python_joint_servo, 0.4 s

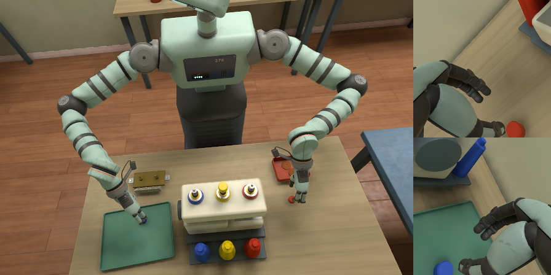R joints 54 72 -45 99 90 -58 23, 571 -287 109, 0 0 -100, 86 50 0, 36, tips 13 15 104, 20 64 105, 5 64 106. L joints 57 69 -52 114 67 -82 90, 546 249 101, 0 -1 -100, -100 -6 0, 37, tips 12 -15 104, 20 -64 106, 5 -64 106. Torso joints 186. Base. Camera 817 -31 903, -55 -1 -83, 7 100 -6
right.servo_j([0.938, 1.264, -0.785, 1.732, 1.577, -1.021, 0.408])
right.gripper.move(0.036)
right.move_thumb(0.013, 0.015, 0.104)
right.move_index(0.020, 0.064, 0.105)
right.move_middle(0.005, 0.064, 0.106)
left.servo_j([1.000, 1.197, -0.908, 1.990, 1.164, -1.428, 1.564])
left.gripper.move(0.037)
left.move_thumb(0.012, -0.015, 0.104)
left.move_index(0.020, -0.064, 0.106)
left.move_middle(0.005, -0.064, 0.106)
torso.move(0.186)
base.move(0.000, 0.000, 0.000)

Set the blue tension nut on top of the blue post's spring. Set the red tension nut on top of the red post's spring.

right.servo_j([0.845, 1.210, -0.794, 1.642, 1.513, -0.906, 0.287])
right.gripper.move(0.037)
left.servo_j([0.907, 1.144, -0.939, 1.930, 1.012, -1.414, 1.666])
